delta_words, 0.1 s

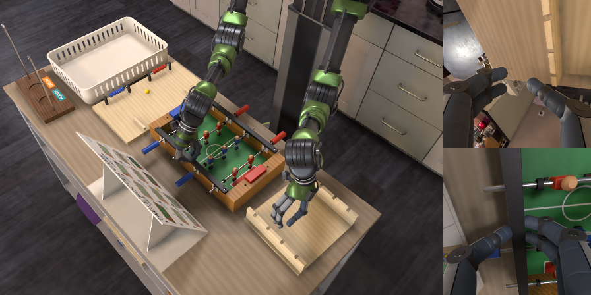R -107 1103 828, 4 100 2, 72 -4 69, 12, tips 0 -14 143, 12 15 146, -12 15 147. L 195 1006 522, -36 81 -47, 84 50 22, 25, tips 0 21 145, 12 -21 147, -12 -21 146. Base. Camera 2056, 1 78 62, 100 -1 0

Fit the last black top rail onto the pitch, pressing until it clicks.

R up 1 near 2 tipaway 0 close 11t500526486i500475489m500473488 L down 1 near 1 open 1t500500500i500499500m500499501 B500500500
